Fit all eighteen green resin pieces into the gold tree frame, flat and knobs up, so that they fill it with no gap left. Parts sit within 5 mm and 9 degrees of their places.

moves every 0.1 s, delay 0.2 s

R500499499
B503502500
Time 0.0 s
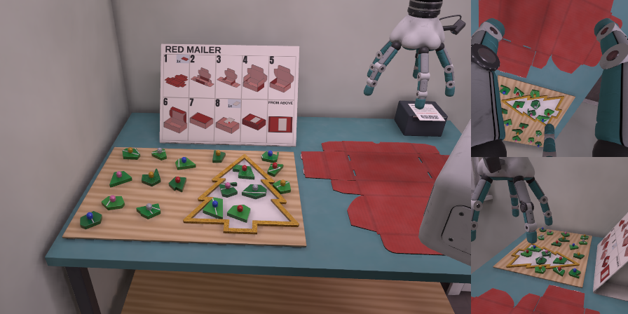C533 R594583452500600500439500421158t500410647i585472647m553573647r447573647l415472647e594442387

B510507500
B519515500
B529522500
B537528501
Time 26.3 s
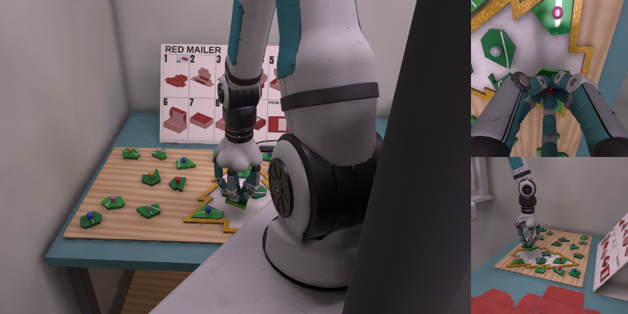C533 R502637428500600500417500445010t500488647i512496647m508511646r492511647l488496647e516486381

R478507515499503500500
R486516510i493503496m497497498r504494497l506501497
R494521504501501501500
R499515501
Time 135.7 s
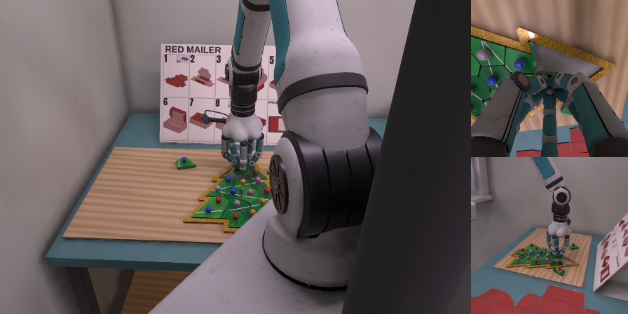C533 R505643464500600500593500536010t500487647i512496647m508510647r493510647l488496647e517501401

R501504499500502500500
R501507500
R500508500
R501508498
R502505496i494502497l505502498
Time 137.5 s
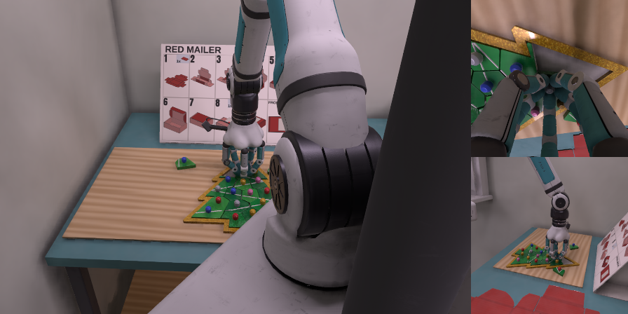C533 R506648464500600500594500534013t500485647i514495647m509512647r492512647l487495647e517503404

R500494499
R500486500i503499500
R501478500t500500499i500500499m500501500r499501500l499500500
R506470500500499500500t500498500i502500500m501502500r499502500l498500500
R511466502500498500500
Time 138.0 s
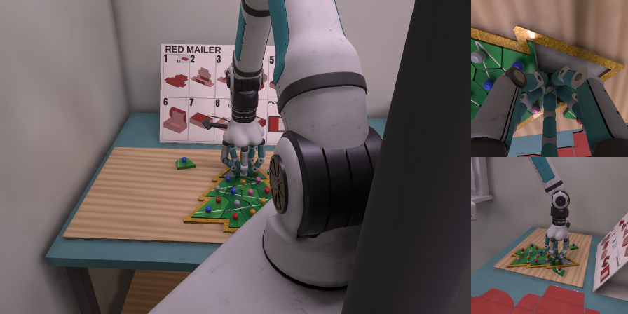C533 R506644464500600500594500534021t500482647i518494647m511515647r489515647l482494647e517501401

R517474504500497500500
R522485507500495500500t500499500i501500500
R530494510500494500500
R535498511500493500500
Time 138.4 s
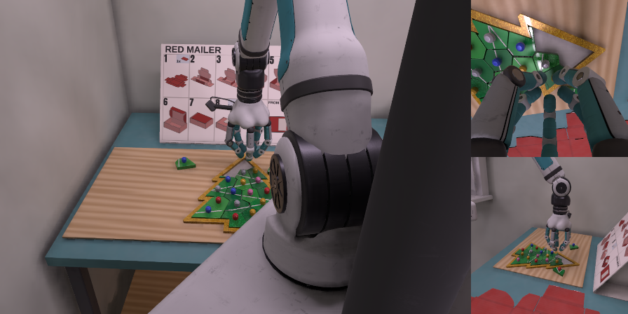C533 R510633465500600500593500537024t500480647i519494647m512516647r489516647l481494647e520496396

R533503509500493500500
R527505507500494499500
R519498506500496499500
R513490504500497500500
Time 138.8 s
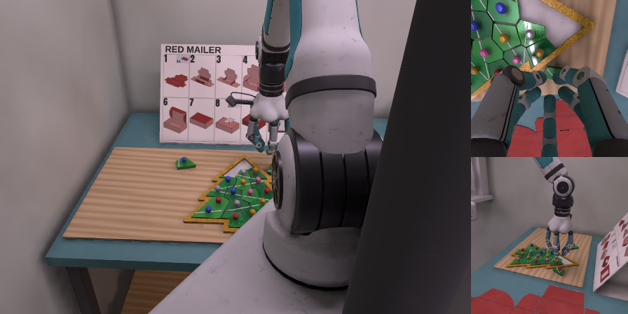C533 R523632469499600500589501546025t500480647i519494647m512517647r488517647l481494647e526497398

R507490501
hold
hold
hold
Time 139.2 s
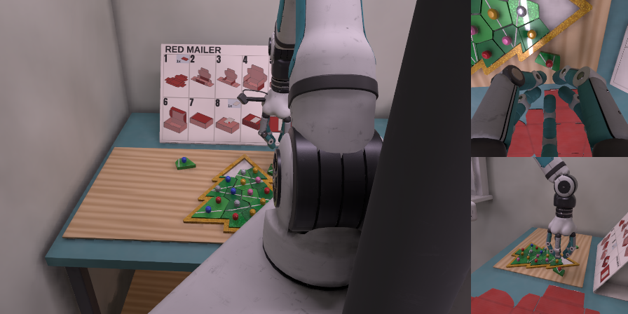C533 R530630472500600500587500550025t500480647i520494647m512517647r488517647l481494647e529497398

hold
hold
R499499499
hold
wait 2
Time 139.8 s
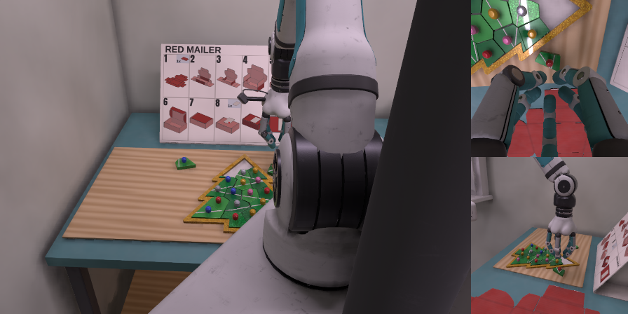C533 R529630472500600500587500550025t500480647i520494647m512517647r488517647l481494647e528497398

R498513499
R495528499
R495535499
R497533500t500502500i498501500m498498500r501497500l503501500
R499524499t500505500i495502500m496495500r503495500l506502500
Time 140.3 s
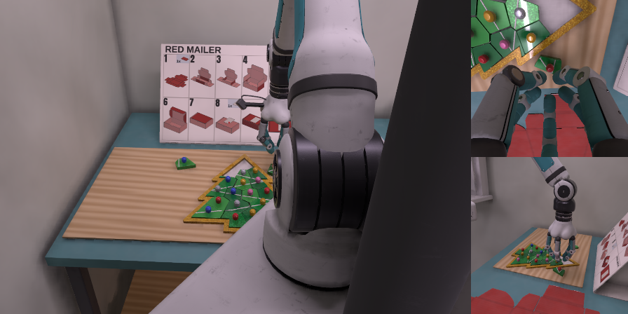C533 R528636471500600500587500550025t500480647i520494647m512517647r488517647l481494647e528500401

R500514499t500505500i495502500
R500505499t500505500i494502499m496494499r504495499l507502499
Rt500505500i494501499m496494499r504495499l507502499
Rt500505500i494501500m496495499r504495499l506502499
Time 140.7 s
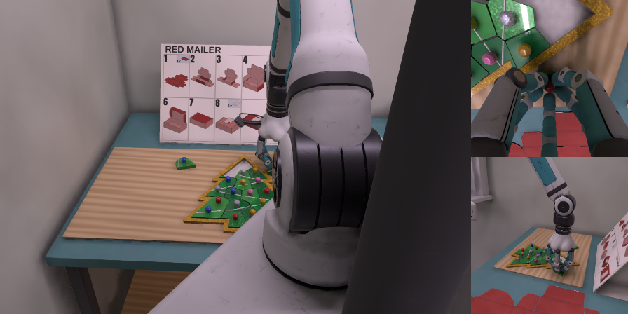C533 R527647472500600499587500550017t500484647i516495647m510513647r490513647l485495648e528506407

Rt500501500i499500500m498498499r501498499l502501499
Rt500504497i494502496m496494495r504495496l507502495
hold
hold
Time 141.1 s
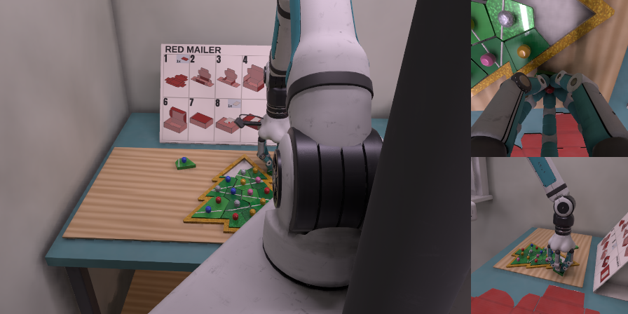C533 R527648472500600500587500550011t500486648i513496648m508511648r492511648l488496648e528506407

R500498499i495502497m496495497
R500493499l506502497
R500486499
R500476499501498500500
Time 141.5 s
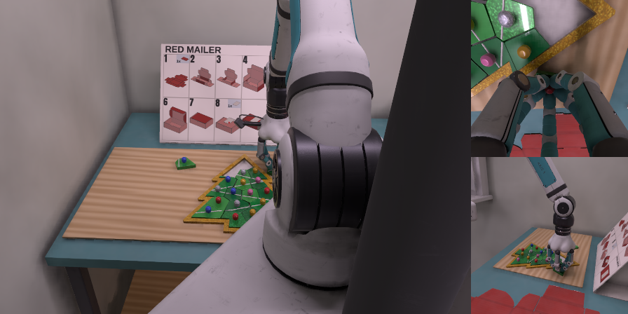C533 R527648472500600500587500550010t500487646i513496646m508510647r493510647l488496647e528506407

R499469499501495500500
R496475498500487500500
R493486498499479500500
R490494497499470500500
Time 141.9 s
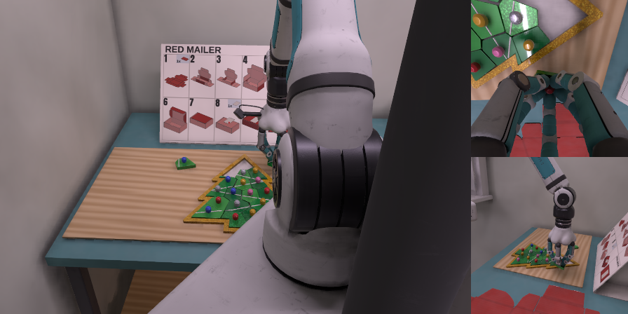C533 R527639472500600501585500553010t500487646i513496646m508510647r493510647l488496647e528501402

R488495498500464500500
R487495497500461500500
R487495497500461500500
R487496497500461500500
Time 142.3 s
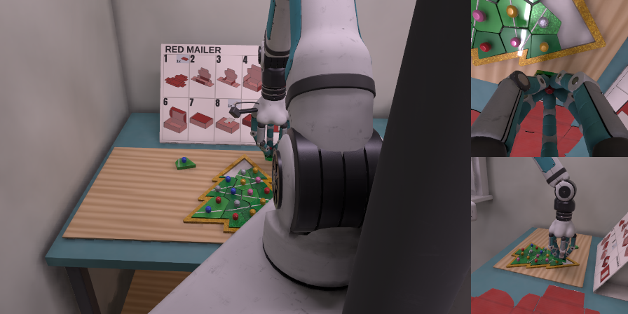C533 R523635471500600500556500583010t500487646i513496646m508510647r493510647l488496647e526499400

R488497497500461500500
R488498497500460500500
R487498497500460500500
R487498497500461500500
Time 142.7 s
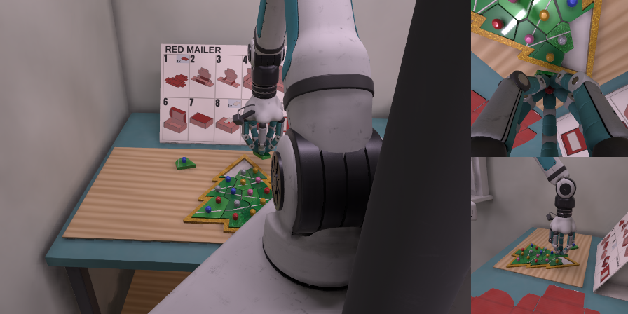C533 R517634470500600500501500600010t500487646i513496646m508510647r493510647l488496647e523498399

R487499496500461500500
R488500497500461500500
R488500497500461501500
R487500497500460501500
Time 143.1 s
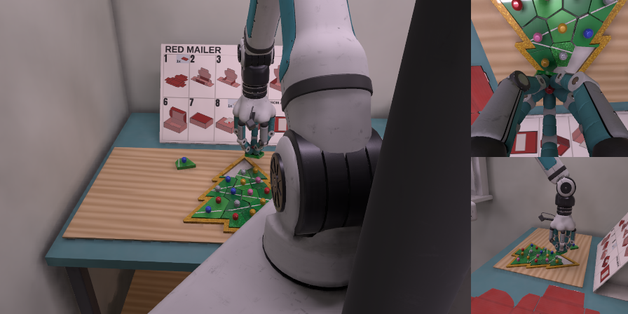C533 R512633469501600500445500584010t500487646i513496646m508510647r493510647l488496647e520498398

R487501497500460500500
R488502497500461500500
R488503497500461500500i495503497r502495497
R488503497501461500500
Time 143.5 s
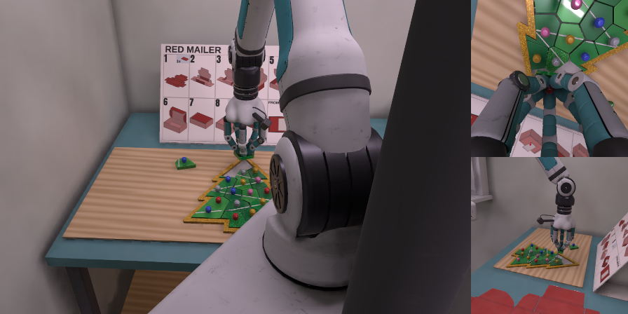C533 R506634468500600500408500539010t500487646i513496646m508510647r493510647l488496647e518498398

R488503497501462500500
R489504497500467500500
R492506498500474500500
R495513498500484500500
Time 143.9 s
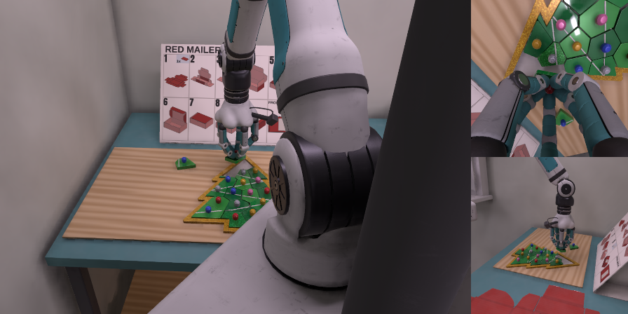C533 R501636467500600500402500482010t500487646i513496646m508510647r492510647l488496647e515499399

R498519499500492500500
R500515499
hold
hold
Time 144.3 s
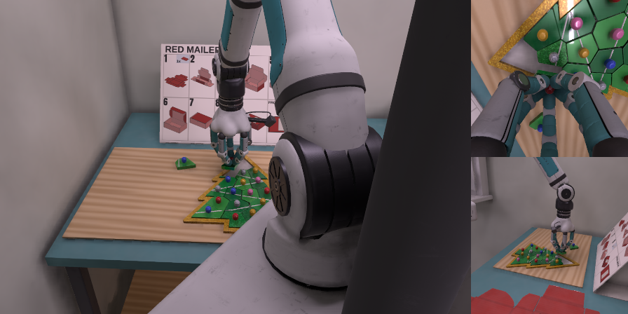C533 R498641467501600500410500457010t500487646i513496646m508510647r492510647l488496647e513502402

hold
R500502500
R500506500
R501508500
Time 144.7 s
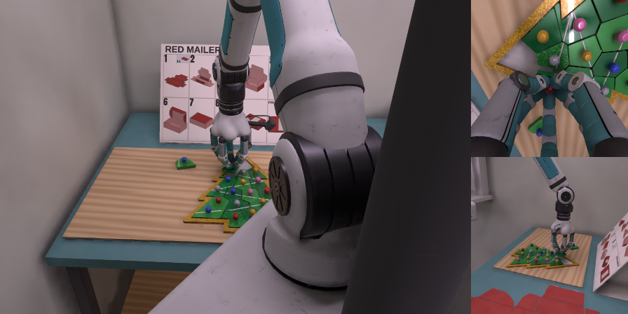C533 R498643467500600500410500456010t500487646i513496646m508510647r492510647l488496647e513503403

R501508499
R500506498i495502497r503496497l506503497
R499504498
R499502499
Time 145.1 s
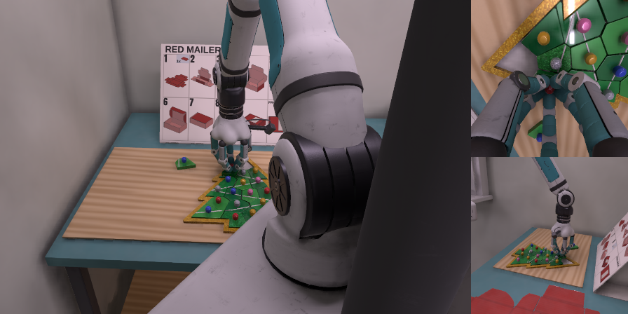C533 R498646467500600500410500457010t500487646i513496646m508510647r492510647l488496647e513505404

R500501499
hold
hold
R500499499500499500500t500502499i496501498m497496498r503497499l504502498
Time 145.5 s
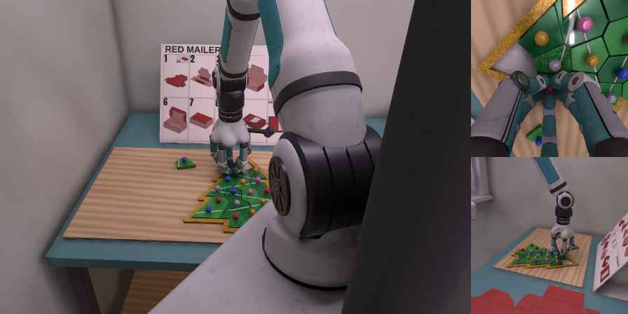C533 R498648467500600500410500457010t500487646i513496646m508511647r492510646l488496647e512505405

Rt500501499i499500499m499499499r501499499l502501499
Rt500499500i501500500m501500500r500500499l499500500
Rm501501500r499501500
Rt500499500i501500500r499501500l499500500
Rt500499500i501500500m501501500r499501500l499500500
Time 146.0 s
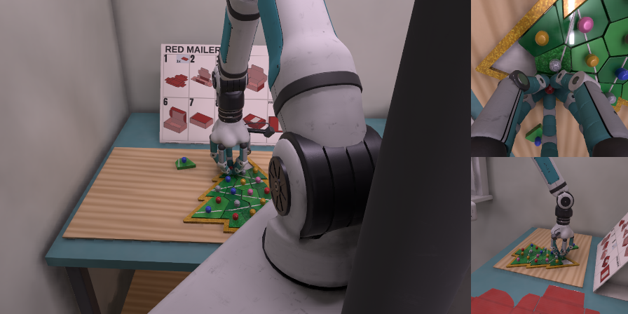C533 R498648467500600500410500456012t500486647i514496646m508511647r492511646l487496647e512505405

R501497499t500497500i503499500m502503500r498503500l497499500
R501494499l496499500
R500486499
R499478500500501501500l498499500
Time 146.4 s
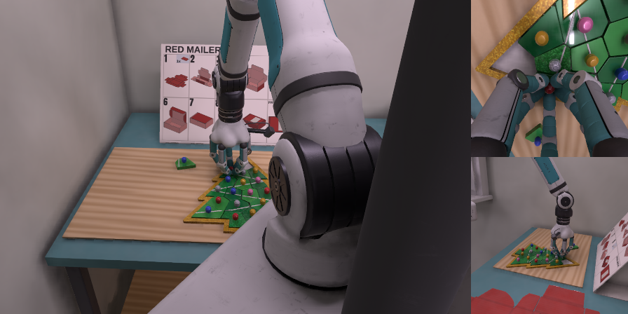C533 R498648467500600500410500456015t500485647i515496646m509512647r491512646l486495647e512505405

R495470501500505500500t500497500i503499500m502503500r498502500l497499500
R490467503500510500500
R483474506500516500500i502499500r499502500
R477484509500521500500
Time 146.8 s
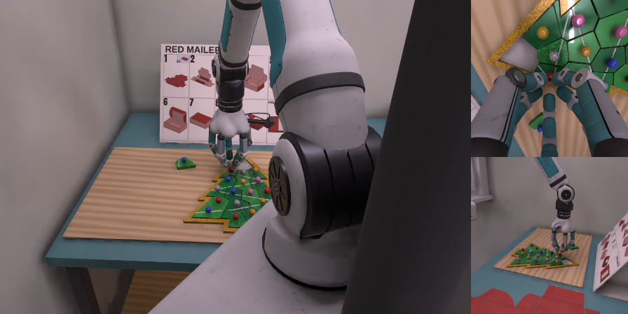C533 R497639467500600500409500458020t500482647i517495646m511515647r489514647l483494647e513501400

R468492512500528500500
R463496515500534500500l500500499
R460499515500536501500
R461501515500535501500
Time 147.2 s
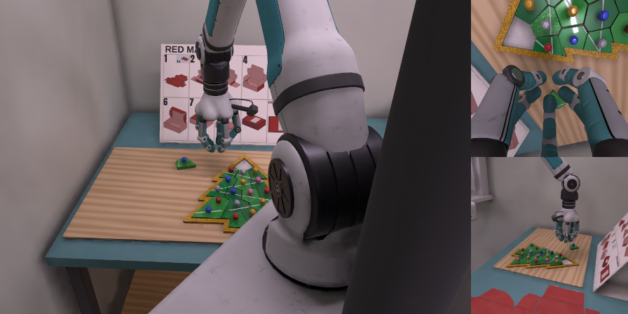C533 R487631471500600500401500489025t500480647i519494646m512517647r488516647l481494647e509500399

R467505513500531501500
R473506510500525500500
R481498507500519500500
R487489505501513501500
